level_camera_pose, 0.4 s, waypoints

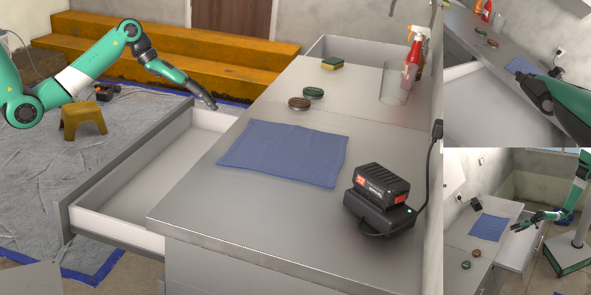R -117 606 1359, 4 100 -4, 97 -5 -23, 35, tips 72 128 92, 37 177 119, 6 189 126. Camera 815, 2 48 88, 100 -5 0
R471652590504600496597495477035t500500500i500500500m500500500

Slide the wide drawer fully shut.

R447659618499600499597501477034
